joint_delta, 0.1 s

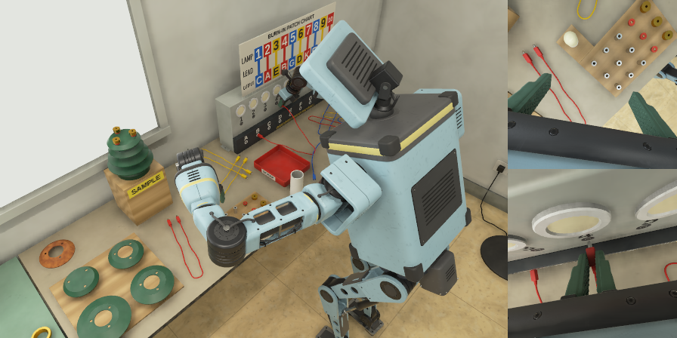R joints 92 25 -57 69 46 -77 33, 720 -217 146, 50 2 -87, 4 -100 0, 11. L joints 134 83 -106 109 101 -81 -33, 440 434 207, 12 -20 -97, -85 -53 1, 110. Torso joints 426. Base. Camera -359 894 1163, 56 -48 -68, -67 -74 -3

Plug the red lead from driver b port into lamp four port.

R507488500472499508488489 L500500500499500500500500
